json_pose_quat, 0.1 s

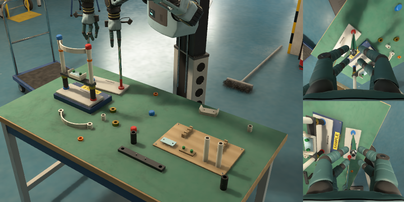R 428 -179 1027, -1 0 -100, -73 -68 1, 19, tips 18 -18 131, 19 17 131, -19 18 131, -19 -17 131. L 349 -32 1027, 0 0 -100, 36 93 0, 19, tips 18 18 131, 19 -17 131, -19 -17 131, -19 18 131. Base. Camera 1052 1641 1787, -41 -75 -52, -88 48 0
{"right": {"position": [0.428, -0.179, 1.027], "rotation": [0.003, 0.917, -0.398, -0.003], "gripper": 0.019, "thumb": [0.018, -0.018, 0.131], "index": [0.019, 0.017, 0.131], "middle": [-0.019, 0.018, 0.131], "ring": [-0.019, -0.017, 0.131]}, "left": {"position": [0.349, -0.032, 1.027], "rotation": [0.002, 0.181, 0.984, 0.001], "gripper": 0.019, "thumb": [0.018, 0.018, 0.131], "index": [0.019, -0.017, 0.131], "middle": [-0.019, -0.017, 0.131], "ring": [-0.019, 0.018, 0.131]}, "base": [0.000, 0.000, 0.000]}

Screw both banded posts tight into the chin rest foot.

{"right": {"position": [0.427, -0.178, 1.027], "rotation": [0.002, 0.908, -0.418, -0.003], "gripper": 0.012, "thumb": [0.018, -0.015, 0.131], "index": [0.019, 0.014, 0.131], "middle": [-0.019, 0.013, 0.131], "ring": [-0.019, -0.014, 0.131]}, "left": {"position": [0.349, -0.033, 1.026], "rotation": [0.001, 0.202, 0.979, 0.002], "gripper": 0.010, "thumb": [0.018, 0.013, 0.131], "index": [0.019, -0.013, 0.131], "middle": [-0.019, -0.014, 0.131], "ring": [-0.019, 0.013, 0.131]}}
